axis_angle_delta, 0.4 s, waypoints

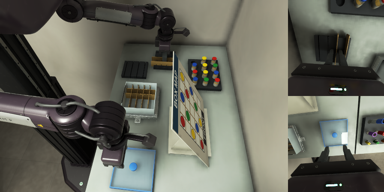R 276 -228 142, -1 0 -100, -1 -100 0, 46. L 380 301 37, 0 0 -100, -3 -100 0, 16. Base. Camera 392 -420 708, -11 58 -80, 99 11 -5

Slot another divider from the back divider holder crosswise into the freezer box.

right position: 0.0 0.0 0.0
left position: 0.0 0.0 0.0; gripper: 0.3
base: 0.0 0.0 0.0
